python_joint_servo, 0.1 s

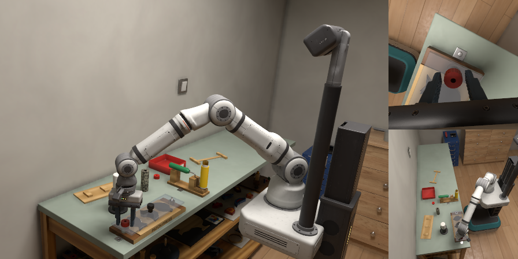R joints -52 50 77 0 53 112, 461 509 857, 0 -1 -100, 86 51 0, 40. Torso joints 474. Base. Camera -323 1311 1564, 52 -80 -29, -82 -56 8
arm.servo_j([-0.904, 0.872, 1.344, -0.004, 0.931, 1.947])
arm.gripper.move(0.040)
torso.move(0.474)
base.move(0.000, 0.000, 0.000)

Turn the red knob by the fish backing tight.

arm.servo_j([-0.903, 0.874, 1.341, 0.001, 0.936, 1.379])
